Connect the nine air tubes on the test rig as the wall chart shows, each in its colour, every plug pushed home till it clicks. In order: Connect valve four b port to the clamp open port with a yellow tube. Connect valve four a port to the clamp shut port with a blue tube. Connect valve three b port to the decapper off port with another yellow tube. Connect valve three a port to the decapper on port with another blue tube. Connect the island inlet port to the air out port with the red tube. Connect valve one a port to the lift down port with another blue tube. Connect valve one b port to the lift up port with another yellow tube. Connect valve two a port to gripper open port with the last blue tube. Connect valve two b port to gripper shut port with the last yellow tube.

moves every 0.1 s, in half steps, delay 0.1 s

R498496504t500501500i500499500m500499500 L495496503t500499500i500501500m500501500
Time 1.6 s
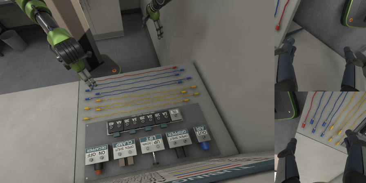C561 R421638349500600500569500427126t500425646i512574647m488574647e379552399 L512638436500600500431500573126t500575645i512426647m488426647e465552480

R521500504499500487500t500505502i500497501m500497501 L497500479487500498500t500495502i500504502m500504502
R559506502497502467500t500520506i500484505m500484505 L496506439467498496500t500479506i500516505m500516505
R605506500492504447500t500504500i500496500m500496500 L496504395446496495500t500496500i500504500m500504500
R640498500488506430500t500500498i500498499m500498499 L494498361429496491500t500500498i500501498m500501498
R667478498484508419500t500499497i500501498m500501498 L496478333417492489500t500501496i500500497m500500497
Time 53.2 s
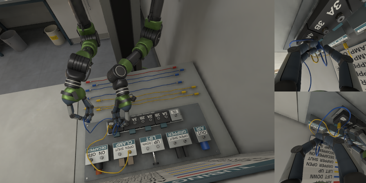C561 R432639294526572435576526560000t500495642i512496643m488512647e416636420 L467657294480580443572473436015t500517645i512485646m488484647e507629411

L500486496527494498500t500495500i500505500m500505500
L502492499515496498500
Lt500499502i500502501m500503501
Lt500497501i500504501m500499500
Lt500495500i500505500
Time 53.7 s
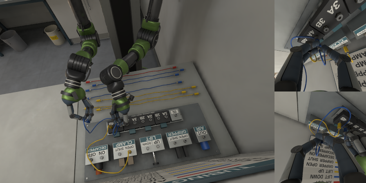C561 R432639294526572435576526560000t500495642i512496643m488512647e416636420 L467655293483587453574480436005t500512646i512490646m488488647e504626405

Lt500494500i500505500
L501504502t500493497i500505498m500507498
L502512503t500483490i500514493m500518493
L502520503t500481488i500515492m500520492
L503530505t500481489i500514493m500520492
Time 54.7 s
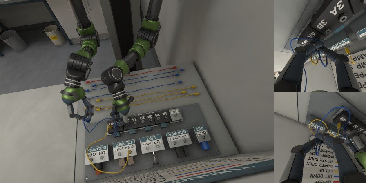C561 R432638295526571435576526560000t500495642i512496643m488512647e416636420 L466658293481585451574480436000t500503642i512501644m488490645e505627406

hold
L510540506
L509520504
L509512504
L508510505
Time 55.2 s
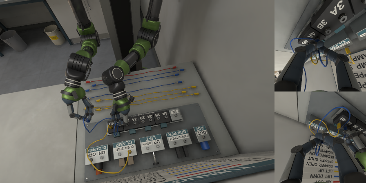C561 R432639295526571435576526560000t500495642i512496643m488512647e416636420 L466658293480585451574480436000t500503642i512502643m488489645e505627406

hold
L508512505
hold
L508512505
Lt500473481i500518488m500529485
R503494501 L508508505t500482488i500510493m500521490
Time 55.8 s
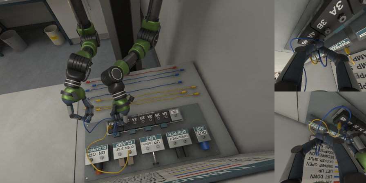C561 R432639294526571435576526560000t500495642i512496643m488512647e416636420 L466658293481586452574480436000t500503642i512502643m488489646e505627406

R502488496 L508502505t500501498i500493500m500505497
R505478485 L510498508t500515503i500482503m500494500
R507472473 L510492513t500517504i500482503m500492501
R510468459 L512474523t500517504m500491501
R516470449 L512450532t500507501m500494501
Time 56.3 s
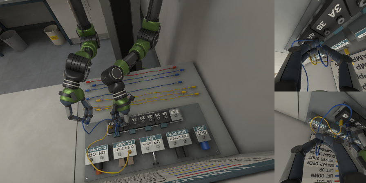C561 R432635290527572435576526560000t500495642i512496643m488512647e417636414 L467657295483587453574480436018t500519645i512484646m488482646e505627407

R528476441500496500500 L514420536t500501500m500498500
R544482437500494500500 L517398536501502497500m500501500
R567490432500492500500 L528392535507504491500
R586494430500492500500 L542400535511508484500
R602496430498490501500 L565424538519514473500
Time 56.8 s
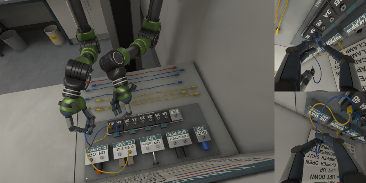C561 R442632277529572437574526563000t500495642i512496643m488512647e421633400 L472639301485588455572479434021t500520645i512482646m488481646e506627407

R609498433498490501500 L585452545527522463500
R607498441498490501500t500513493i500492495m500481491 L609476554535528453500
R597498452500490500500t500517490i500489493m500478489 L626490562540534446500
R574504460500490500500t500520487i500486491m500475487 L641496569544538441500
R552514469500492500500t500516491i500490494m500479490 L650498576548542436500
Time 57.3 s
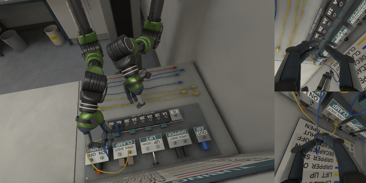C561 R462632265533572439569526567000t500495642i512495643m488512647e429628387 L494633312508597477550476417021t500520645i512482646m488481646e509628407

R528532481499494498500t500511495i500494497m500483493 L658500581553546436500
R514548492 L661500583555550437500
R505562497 L663500582555552439500
R501566502500498500500t500512494m500483492 L658502581554552442500
R501558502 L650512576550550447500
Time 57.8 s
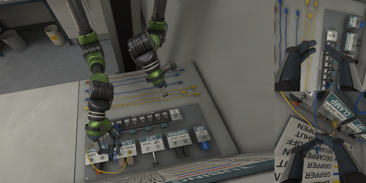C561 R465642262535572439567526569000t500495642i512496643m488512647e429627387 L527633328546589502512497401021t500520645i512482646m488481646e517632414

R499546503 L638526571548546452500
R499530503 L621550563543542458500
L603574555536536467500
L578594542527530475500
L556606532519520482500
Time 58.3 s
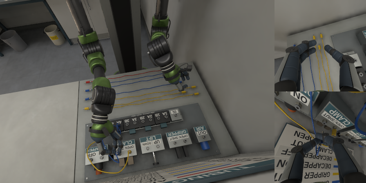C561 R465648262535572440567526570000t500495642i512496643m488512647e429628388 L550641339569572509488523403021t500520645i512482646m488481646e523635427

L533610520512512488500
L513604511
L503584505
L499562503
L499538503
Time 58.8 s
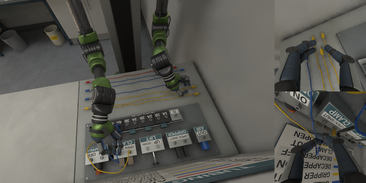C561 R465648262535572440567526570000t500495642i512496643m488512647e429628388 L556662342574567509483531406021t500520645i512482646m488481646e524636439

hold
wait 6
R498498501 L498498501
hold
hold
R498510501498498501500
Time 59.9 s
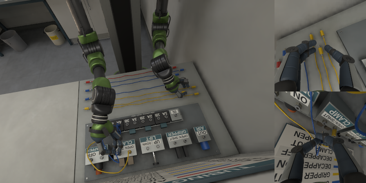C561 R465648262535572440567526570000t500495642i512496643m488512647e429628388 L555665342574567508483531406021t500520645i512482646m488481646e524636439

R498522501496496500500
R498530504494496501500
R499528503
R499522503
R498518501
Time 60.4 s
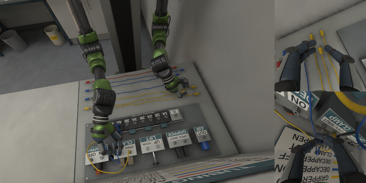C561 R465653262536570439565528570000t500495642i512496643m488512647e428629389 L555665342574567508483531406021t500520645i512482646m488481646e524636439

R498516501
R498516501
R499514503
R499512503
R499512503
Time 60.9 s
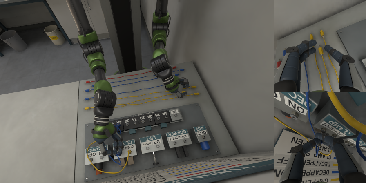C561 R465656262536570438565529570000t500495642i512496643m488512647e428629390 L555665342574567508483531406021t500520645i512482646m488481646e524636439

R499514503t500516492i500490494m500480491
Rt500519489i500487492m500477489
Rt500522486i500485490m500474487
Rt500525483i500483488m500472485
Rt500528479i500481486m500469482
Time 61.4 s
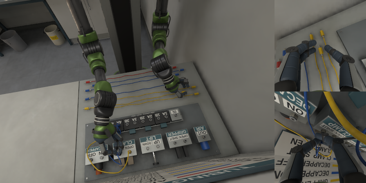C561 R465657262536570438565529570000t500495642i512494643m488512647e428629390 L555665342574567508483531406021t500520645i512482646m488481646e524636439

Rt500529478i500480485m500468481
Ri500481486
R501510502t500529479
R499516503
R500522504
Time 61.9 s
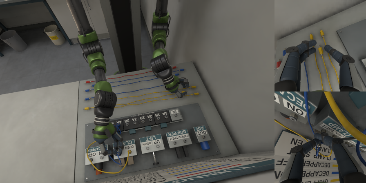C561 R465657262536570438565529570000t500496642i512493642m488512647e428629390 L555665342574567508483531406021t500520645i512482646m488481646e524636439

R500526504
R500528504
hold
hold
hold
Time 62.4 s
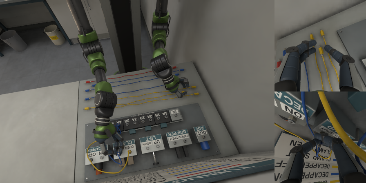C561 R465659262536569438565529570000t500495642i512493642m488511646e428629390 L555665342574567508483531406021t500520645i512482646m488481646e524636439

R501510502
R500506500
R500502500
hold
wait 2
R501500502t500523485i500486490m500475487
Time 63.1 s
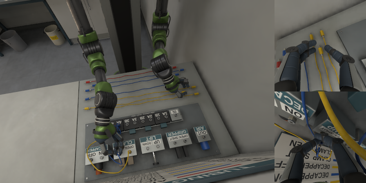C561 R465659262536570438565529570000t500495642i512493642m488512646e428629390 L555665342574567508483531406021t500520645i512482646m488481646e524636439

R499498503t500508496i500495497m500491497
R499496505t500499500i500501500m500501500
R494490510t500498500i500501500m500502500
R490470518t500497500i500502499m500503500
R483446526t500496500i500503499m500504500
R480416533t500490502i500517502m500507500
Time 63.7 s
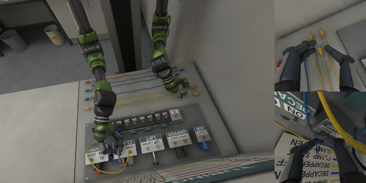C561 R464657263536570438565528570000t500493642i512496643m488514647e427630391 L555665342574567508483531406021t500520645i512482646m488481646e524636439

R479394536500498504500t500489503i500520504m500504500
R478388537504496514500t500489503i500519504m500502500
R473394537509494523500t500494502i500511502
R463422543515490537500
R455452553521486550500
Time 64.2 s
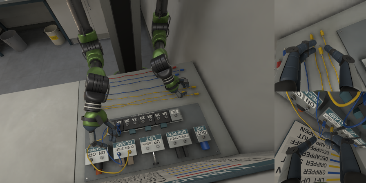C561 R459637270531574441561532572020t500481645i512517646m488519647e426630393 L555665342574567508483531406021t500520645i512482646m488481646e524636439

R444476566528480562500
R436488576531474572500
R426492584538468580500
R421496589541464585500
R418498593547460586500
